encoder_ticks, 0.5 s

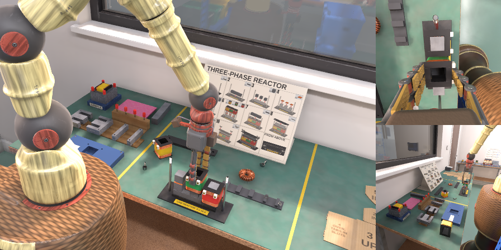R joints 41 -5 50 105 0 30 47, 344 -271 125, 0 0 -100, -100 -5 0, 54. Torso joints 257. Base. Camera -445 -601 878, 75 35 -56, 46 -89 6
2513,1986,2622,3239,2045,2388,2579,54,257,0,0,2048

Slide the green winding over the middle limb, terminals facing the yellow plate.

2514,1993,2628,3236,2045,2379,2578,45,258,0,0,2048
